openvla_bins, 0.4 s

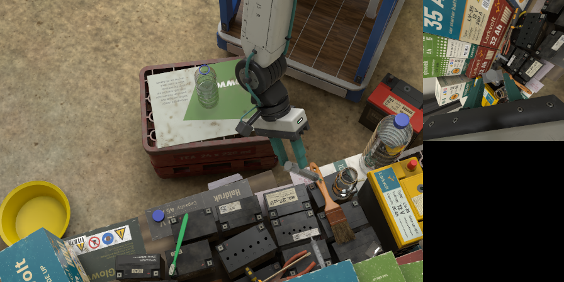R 174 42 1262, 34 83 44, -70 -9 71, 40. Camera 1577, -6 -35 -93

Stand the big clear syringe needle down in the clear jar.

171 114 115 99 48 76 71
